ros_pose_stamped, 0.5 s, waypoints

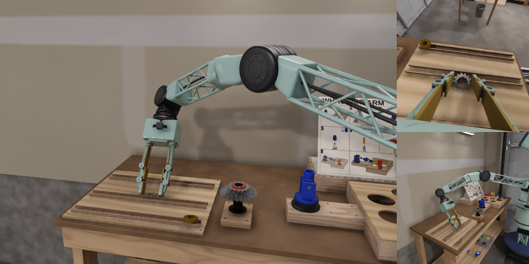R 478 862 35, -60 1 -80, 2 100 0, 57. Base. Camera -468 508 519, 94 19 -27, 20 -98 1
pose: {position: {x: 0.4777, y: 0.8616, z: 0.0352}, orientation: {x: -0.008, y: -0.949, z: -0.001, w: 0.315}}
gripper: {position: 0.0573}
base: {forward: 0.0000, left: 0.0000, turn_left: 0.000}

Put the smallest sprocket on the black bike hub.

pose: {position: {x: 0.4752, y: 0.8498, z: 0.0661}, orientation: {x: -0.043, y: -0.951, z: -0.014, w: 0.306}}
gripper: {position: 0.0477}
